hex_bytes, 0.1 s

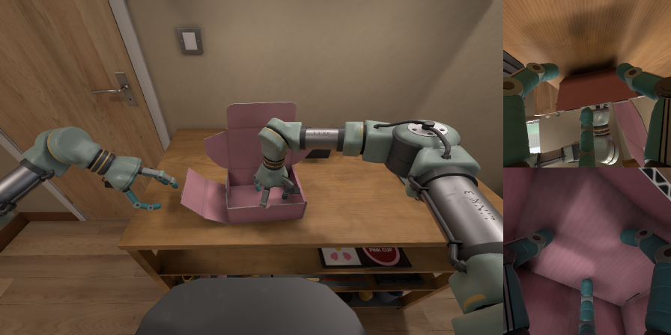R 58 508 415, -2 100 0, -99 -2 -15, 88, tips 0 -52 147, 45 26 147, -45 26 147. L -253 433 380, 66 74 11, -36 18 92, 76, tips 0 46 147, 39 -23 147, -39 -23 147. Base. Head -1 42. Camera 526, 0 67 74, 100 0 0

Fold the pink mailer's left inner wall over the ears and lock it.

80080080080080080054C80080080080080080080080080085E80D85581F7EA84A771800800800800800800800800800800800800800800
